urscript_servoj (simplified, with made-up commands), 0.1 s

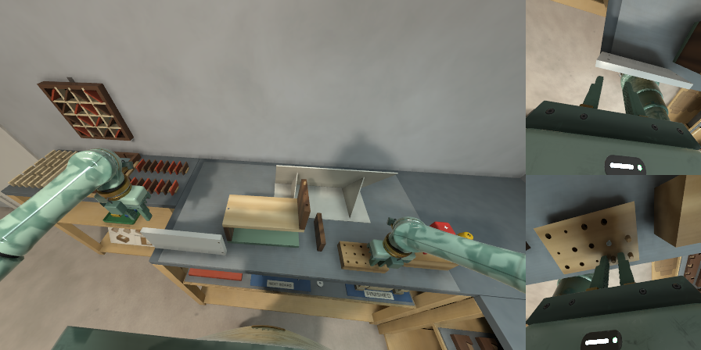R joints 47 56 -86 87 82 -66 56, 373 -363 61, 0 0 -100, -1 -100 0, 17. L joints 18 55 -17 106 101 -125 67, 386 404 237, 1 0 -100, 0 -100 0, 36. Torso joints 495. Base. Head 5 46. Camera 105 7 734, 70 6 -72, 8 -100 0
right: servoj([0.8150, 0.9853, -1.4927, 1.5219, 1.4364, -1.1545, 0.9795])
right: rq_move(216)
left: servoj([0.3168, 0.9617, -0.2983, 1.8484, 1.7712, -2.1767, 1.1652])
left: rq_move(172)
set_torso([0.495])
set_base([0.000, 0.000, 0.0000])
set_head([0.0814, 0.7978])

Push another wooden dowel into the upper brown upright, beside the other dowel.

right: servoj([0.8149, 0.9833, -1.4924, 1.5182, 1.4376, -1.1546, 0.9777])
right: rq_move(255)
set_base([0.000, 0.000, -0.0001])
